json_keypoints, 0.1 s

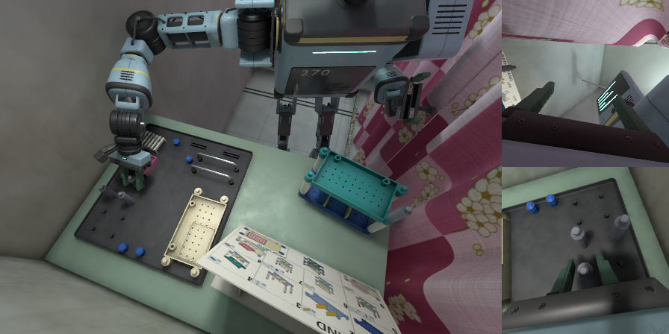R 448 -642 53, 53 -18 -83, -32 -95 1, 40. L 253 223 224, 55 -24 80, -81 9 58, 110. Base. Camera 741 -231 741, -46 -4 -89, -2 100 -3
{"right": {"points": [384.4, -619.8, 152.6, 457.4, -613.5, 53.1, 438.6, -670.1, 53.6]}, "left": {"points": [186.8, 251.4, 127.3, 199.9, 228.5, 261.2, 305.2, 217.3, 185.9]}, "base": [0.0, 0.0, 0.000]}

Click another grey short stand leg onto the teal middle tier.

{"right": {"points": [383.8, -619.6, 140.8, 457.1, -613.3, 41.3, 438.2, -669.9, 41.8]}, "left": {"points": [186.7, 251.4, 127.3, 199.7, 228.6, 261.3, 305.1, 217.3, 186.0]}}
